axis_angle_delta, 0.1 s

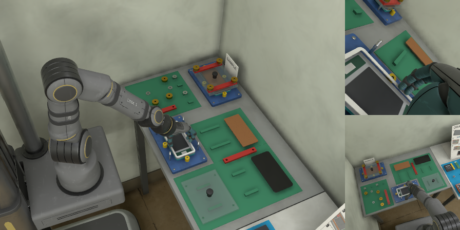R 405 14 844, 0 0 -100, 100 6 0, 54, tips 13 6 104, 18 72 105, 4 74 105. Base. Camera 89 -765 1923, 23 62 -75, 94 -35 0

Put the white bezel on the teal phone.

position: 0.0 0.0 -0.6; gripper: 3.9; thumb: 0.1 1.3 -0.1; index: 0.0 -0.9 0.0; middle: 0.0 -0.5 0.0
